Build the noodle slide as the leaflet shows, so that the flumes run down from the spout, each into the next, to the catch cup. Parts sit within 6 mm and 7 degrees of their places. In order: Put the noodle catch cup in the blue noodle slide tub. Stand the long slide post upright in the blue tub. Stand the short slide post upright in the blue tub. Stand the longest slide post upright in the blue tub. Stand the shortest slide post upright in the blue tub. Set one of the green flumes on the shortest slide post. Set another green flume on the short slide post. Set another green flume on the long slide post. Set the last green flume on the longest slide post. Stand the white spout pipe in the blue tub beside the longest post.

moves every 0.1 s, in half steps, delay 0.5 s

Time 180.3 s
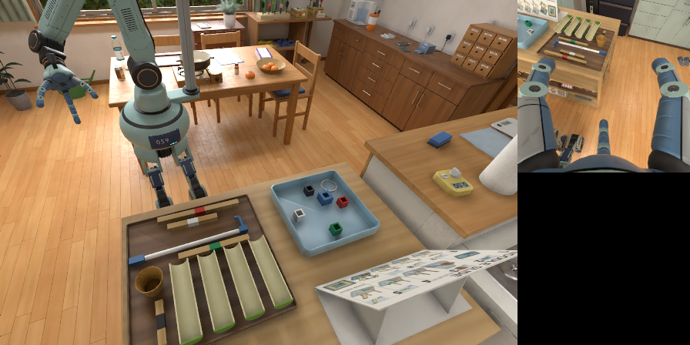C545 R353614433547549427413537468142t500418647i571541647m429541647e384525502

hold
B502502499
B506505497
B512511495
B518516492
B524521489
B529526487
B533529486
B536532484
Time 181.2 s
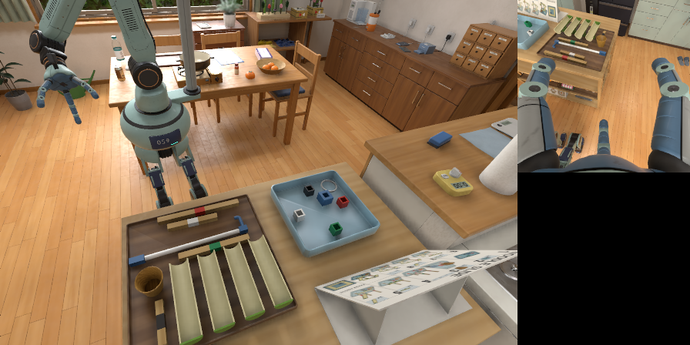C545 R354614432547549427413537469142t500418647i571541647m429541647e385525501

B539534483
B540535482
B541535482
B540535482
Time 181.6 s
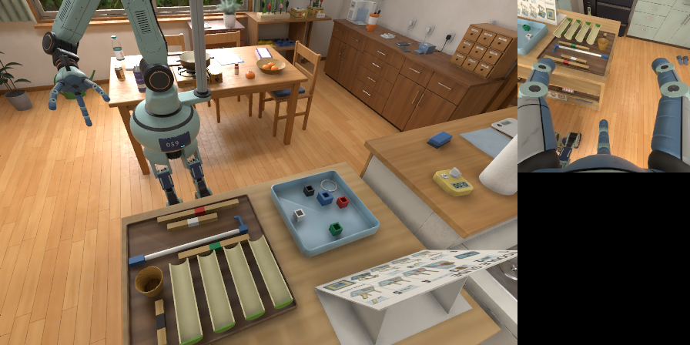C545 R368614428544549425411537472142t500418647i571541647m429541647e402525496

B538533483
B535531485
B532528486
B527524488
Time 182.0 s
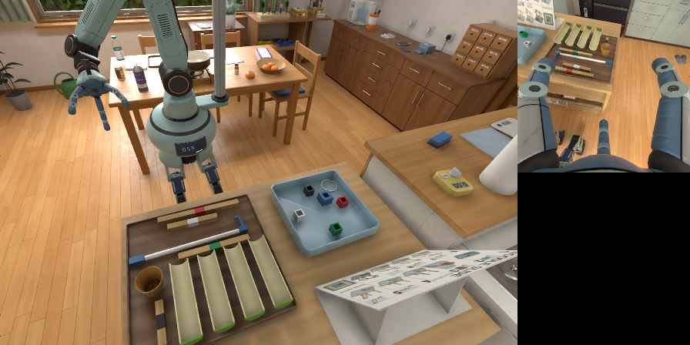C545 R386614422540549423410537477142t500418647i571541647m429541647e423525488

B523520489
B517516492
B512511495
hold
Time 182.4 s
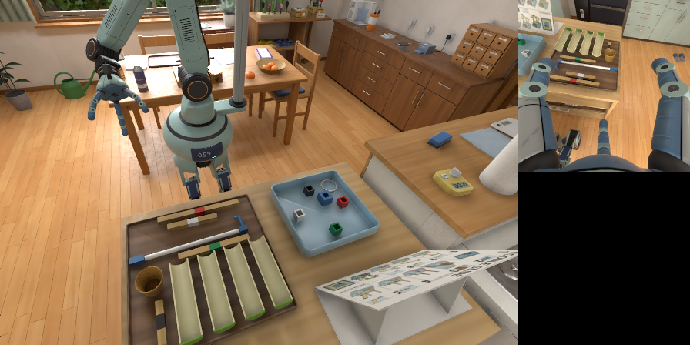C545 R400614417537549421409537481142t500418647i571541647m429541647e438525482

hold
hold
hold
hold
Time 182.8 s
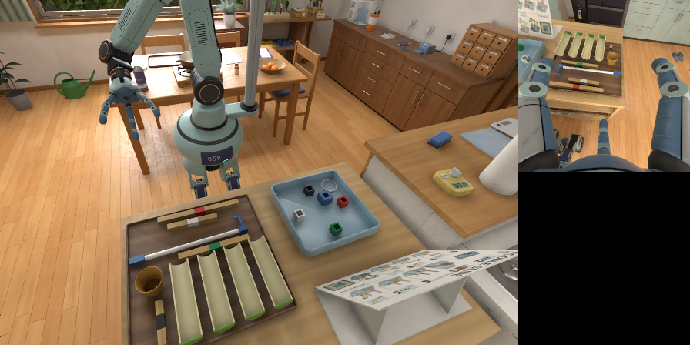C545 R410614412534549420408537484142t500418647i571541647m429541647e452525475

hold
hold
R495488494502498503500t500502500i498499500m502499500
R494476482506496508500t500512500i490494500m510494500
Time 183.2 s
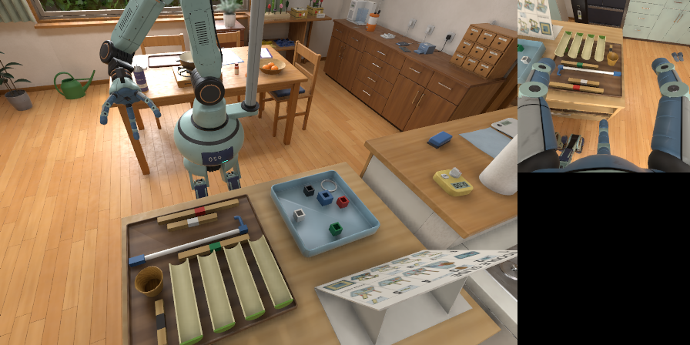C545 R409614413534549420408537484142t500418647i571541647m429541647e452525475

R499480466518494504500i490494500m510494500
R505492451529492498500t500510499i491495499m509495499
R508504441535494496500t500507499i491495499m509495499
R509512440536500495500t500506500i490495500m510495500
